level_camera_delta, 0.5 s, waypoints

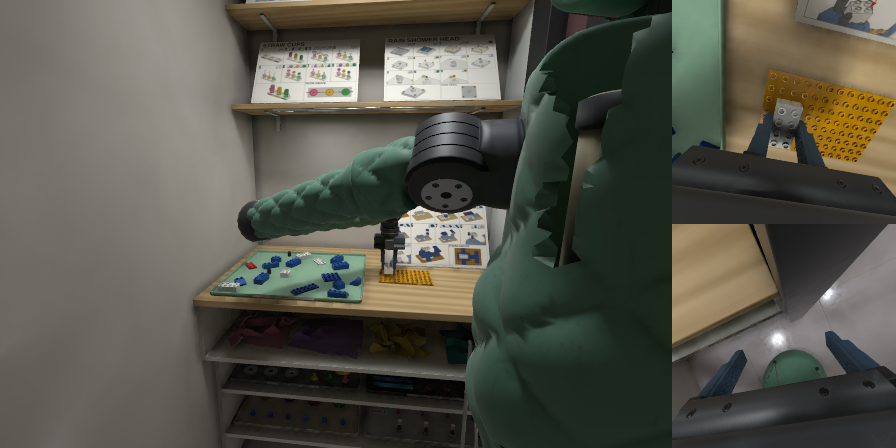R 586 447 780, 11 94 32, 95 0 -32, 110. L 198 430 1181, 1 100 0, 99 -1 -14, 30. Base. Camera 472, 0 22 98, 100 0 0

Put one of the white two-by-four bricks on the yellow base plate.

R500500500 L497514499499501501490 B500500500
